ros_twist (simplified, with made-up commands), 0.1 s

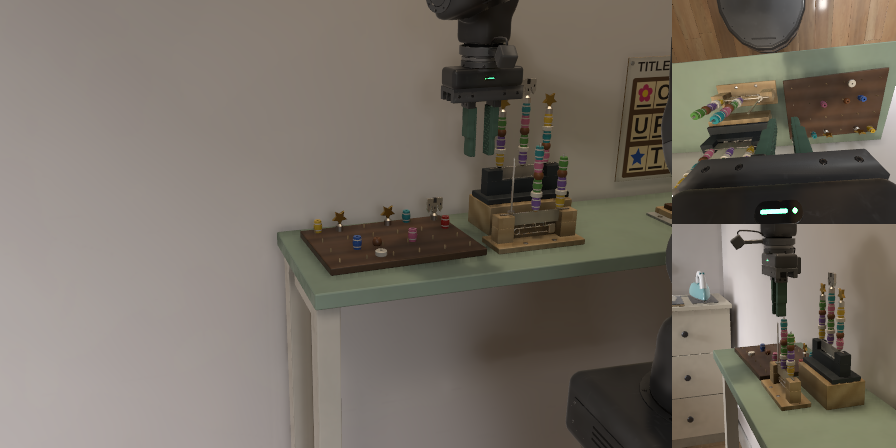R 465 135 999, -1 -1 -100, -6 100 -1, 20. Camera -578 574 1262, 93 -19 -33, -21 -98 -1

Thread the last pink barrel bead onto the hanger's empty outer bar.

twist: {linear: {x: 0.024, y: 0.167, z: -0.138}, angular: {x: 0.00, y: 0.00, z: 0.00}}
gripper: {position: 0.020}
